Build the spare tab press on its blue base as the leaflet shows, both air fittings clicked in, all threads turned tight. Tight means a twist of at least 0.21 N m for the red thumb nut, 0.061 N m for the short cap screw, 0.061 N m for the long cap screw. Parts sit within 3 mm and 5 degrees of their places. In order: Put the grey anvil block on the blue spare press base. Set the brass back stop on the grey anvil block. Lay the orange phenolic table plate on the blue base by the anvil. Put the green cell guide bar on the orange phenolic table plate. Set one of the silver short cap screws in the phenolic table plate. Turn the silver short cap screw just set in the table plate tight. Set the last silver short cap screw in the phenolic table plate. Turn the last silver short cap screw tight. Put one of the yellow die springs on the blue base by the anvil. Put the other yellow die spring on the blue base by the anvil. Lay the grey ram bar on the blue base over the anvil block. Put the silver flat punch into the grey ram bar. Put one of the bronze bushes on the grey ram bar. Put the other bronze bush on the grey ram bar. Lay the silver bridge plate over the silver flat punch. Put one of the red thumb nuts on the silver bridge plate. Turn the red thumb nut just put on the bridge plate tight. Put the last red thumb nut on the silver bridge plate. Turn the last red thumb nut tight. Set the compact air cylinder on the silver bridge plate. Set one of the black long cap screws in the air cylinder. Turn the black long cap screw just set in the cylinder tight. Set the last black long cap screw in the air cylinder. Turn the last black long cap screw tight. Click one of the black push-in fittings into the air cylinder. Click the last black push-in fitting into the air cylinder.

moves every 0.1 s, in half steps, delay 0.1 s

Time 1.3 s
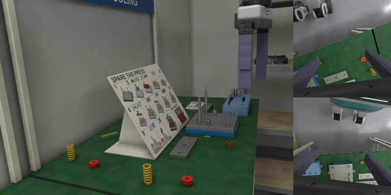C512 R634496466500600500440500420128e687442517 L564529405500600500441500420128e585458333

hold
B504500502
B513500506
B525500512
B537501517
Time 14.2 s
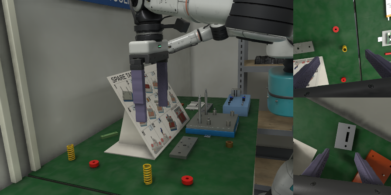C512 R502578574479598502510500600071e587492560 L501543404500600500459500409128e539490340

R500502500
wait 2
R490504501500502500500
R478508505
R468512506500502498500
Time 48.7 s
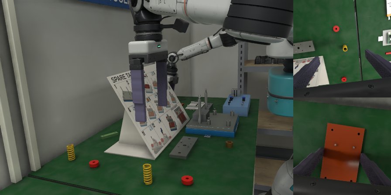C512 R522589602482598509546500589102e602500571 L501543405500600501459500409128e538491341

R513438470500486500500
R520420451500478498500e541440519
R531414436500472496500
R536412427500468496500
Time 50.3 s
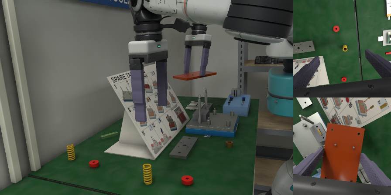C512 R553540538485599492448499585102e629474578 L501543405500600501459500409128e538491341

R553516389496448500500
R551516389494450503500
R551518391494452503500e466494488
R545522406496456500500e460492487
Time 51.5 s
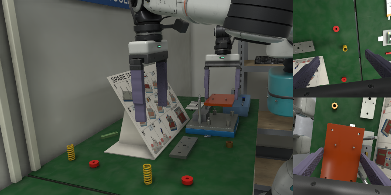C512 R571562501491598481409499541102e615478576 L501544405500600501459500409128e538491341

R500544500
R500536500
R500524500
R500512500
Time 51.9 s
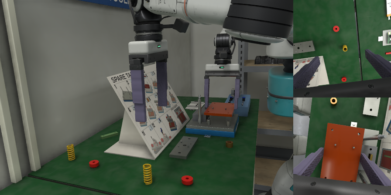C512 R571571501491598481409499541102e613483576 L501543405500600501459500409128e538491341

R500504500
hold
hold
hold
R502500500498500498500
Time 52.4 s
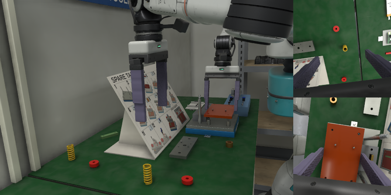C512 R571572501491598481409499541102e612484576 L501543405500600501459500409128e538491341

R502504500
R500508500
R500508500
R500506500
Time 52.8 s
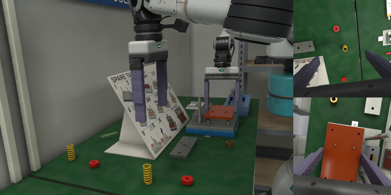C512 R571574501492598480409501541102e612485576 L501543405500600501459500409128e538491341

R500506500
R500504500
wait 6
R500500500500500500510
R500500500500500500507
hold
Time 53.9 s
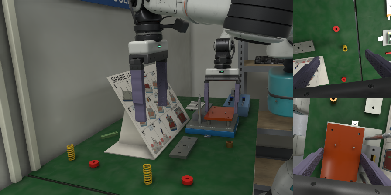C512 R571575501491598481409500541102e612485576 L501543405500600501459500409128e538491341

hold
hold
hold
R500496500
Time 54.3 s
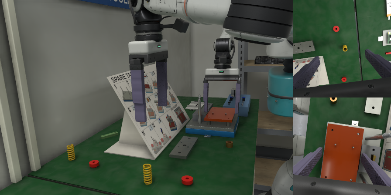C512 R571575501491598481409500541109e612485576 L501543405500600501459500409128e538491341

R500490500
R500482500
R502480500
R500482500500498500500
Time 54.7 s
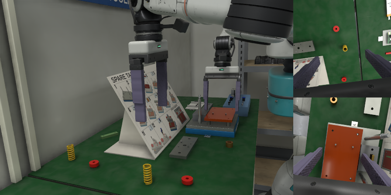C512 R571572501491598481409500541109e613484576 L501543405500600501459500409128e538491341

hold
R500498500
hold
hold
R500486500 L513500505
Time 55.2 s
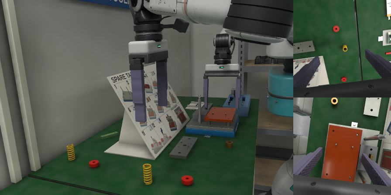C512 R571570501492598480409500540109e613483576 L501543405500600501459500409128e538491341

R500470500 L529500509
R500450500 L548500514
R500438500 L560500517
R500446500 L552500516
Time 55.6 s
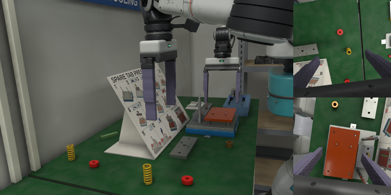C512 R571562501491598480409500540109e615481576 L509544407499600500459500409128e539491340

R500464500 L536500512
R498482500 L517500506
hold
hold
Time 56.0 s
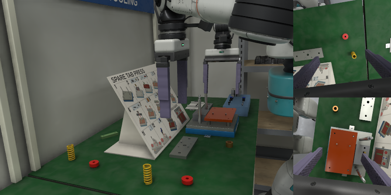C512 R571555501492598480409500540109e617477576 L515543409499600500459500409128e540491339

L500500500
B500500499
B500500489
B500500473
R502500502 L500500502 B500500460
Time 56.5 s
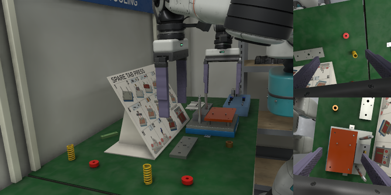C512 R572555502491598481409500542109e619477576 L514544412500600501457501410128e539491341

B500500460
L500500502 B500500472
hold
R498500498 L500500496 B500500498
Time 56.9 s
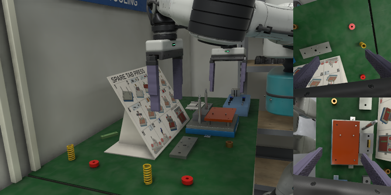C512 R579555508489598481414500551109e633477577 L512543424500600500448500415128e528491351

B500500499
B500500496
B500500495
B500500493
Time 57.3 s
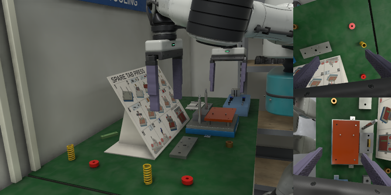C512 R579555508489598482415500552109e634477577 L512543424500600501447500415128e527491352

B500500491
B500500490
B500500489
B500500488
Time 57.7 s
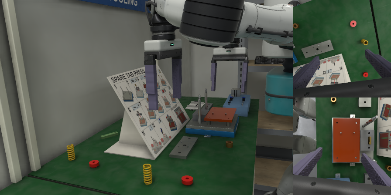C512 R581555509489598482416500554109e637477576 L511543428500600501445500417128e525491354

B500500487
B500500486
B500500485
B500500484
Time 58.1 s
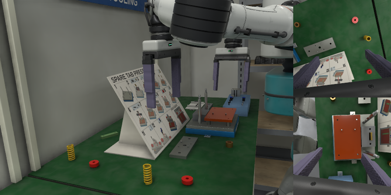C512 R583555511488598482418500558109e642477576 L510543433500600501442500419128e521491359

B500500483
B500500483
B500500483
B500500483
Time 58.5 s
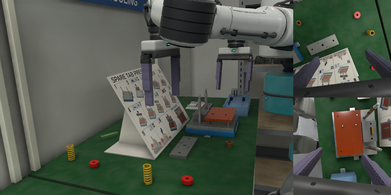C512 R587555513487598483421500562109e649477575 L510543439500600500437500422128e517491364

B500500483
B500500482
B500500482
B500500483
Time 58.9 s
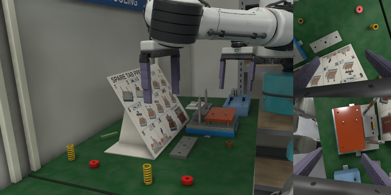C512 R590555516486598484425500566109e656477574 L510543445500600501433500425128e513491370

B500500484
B500500484
B500500485
B500500486
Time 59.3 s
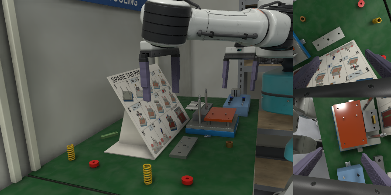C512 R594555517485598485428500570109e662477572 L510543451500600500430500429128e509491376

B500500487
B500500488
B500500489
B500500490
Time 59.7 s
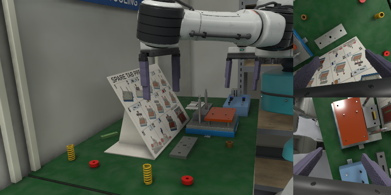C512 R597555519485598485431500572109e668477571 L510543456500600500427500432128e506491381

B500500491
B500500492
B500500494
B500500496
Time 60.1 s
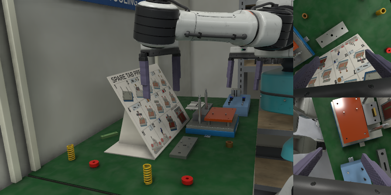C512 R599555520484598486433500574109e671477570 L511543459500600501425500434128e505491385

B500500497
hold
hold
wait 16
L491488507500492500460
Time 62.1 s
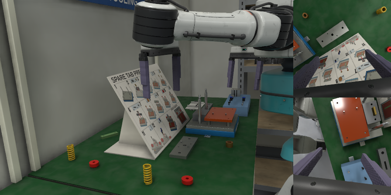C512 R599555520484598486433500575109e672477570 L511543460500600501425500434128e504491386

L478472515500482500460
L459450527498468502460
L442434535498456502500
L433426542498448504500
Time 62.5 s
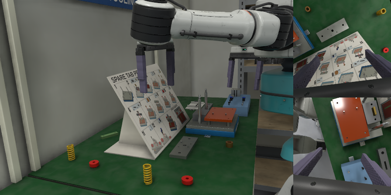C512 R599555520484598486433500575109e672477570 L506537463500600500435500424128e503489390

L429426545498446504460e491460561
L427440549498442504460e497452561
L424460551501440506460e503448558
L418482552501438508460e505458560
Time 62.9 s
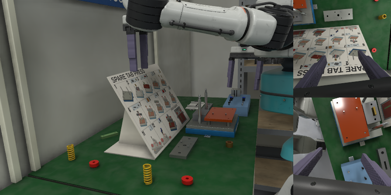C512 R599555520484598486433500575109e672477570 L491522473499600498471498404088e501480404

L416496552501436508463e504474568
L416502552501434508500e505486574
L416508552501436508500e508492582
L425526547501442508500e509502577
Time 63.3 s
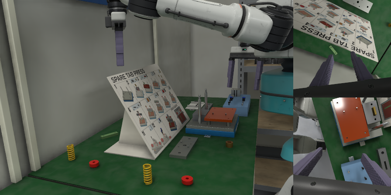C512 R599555520484598486433500575109e672477569 L473519484496600496519497402048e502474419

L436548540501452508500
L453574530501466506500
L468592520503478506500
L481596510502488504500
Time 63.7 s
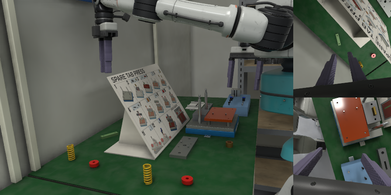C512 R599555520484598486433500575109e672477569 L459529493494600495553498415032e503477435

L488588503500494502500
L496580502500498502500
L500576502
L500574500
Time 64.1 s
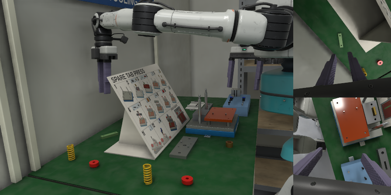C512 R599555520484598486433500575109e672477569 L457548494493600495558500419032e501486434

L500574500
L500574500
L500574500
L500570500e500526502
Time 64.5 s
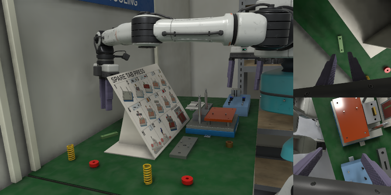C512 R599555520484598486433500575109e672477569 L457565494493600495558500419032e500494434

L500564500e502522502
L500550500
L500532500
L500514500
